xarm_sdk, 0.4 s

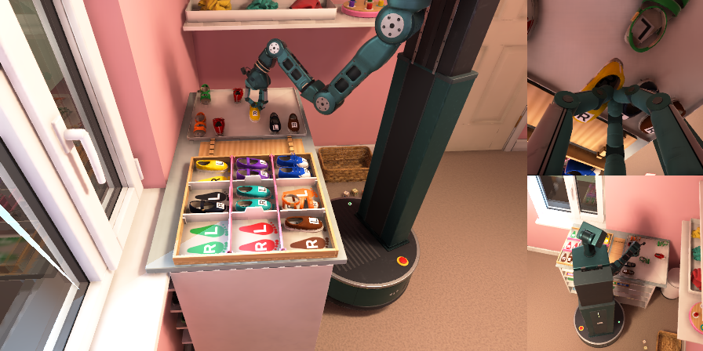R 340 -385 92, -1 -3 -100, -97 24 0, 0, tips 0 -10 152, 5 3 150, -6 4 152. Base. Camera 822 732 758, -31 -69 -65, -91 42 -1
arm.set_servo_cartesian([339.8, -384.6, 91.8, 179.9, -2.1, -104.1])
arm.set_gripper_position(0)
arm.move_thumb(0.0, -10.2, 152.0)
arm.move_index(5.1, 2.9, 150.2)
arm.move_middle(-6.2, 3.6, 152.0)
base.move(0.0, 0.0, 0.0)

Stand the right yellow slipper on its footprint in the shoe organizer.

arm.set_servo_cartesian([393.3, -367.8, 122.5, 180.0, -1.4, -90.1])
arm.set_gripper_position(207)
arm.move_thumb(0.0, 19.5, 131.7)
arm.move_index(-24.9, -14.1, 122.8)
arm.move_middle(25.8, -16.4, 121.0)
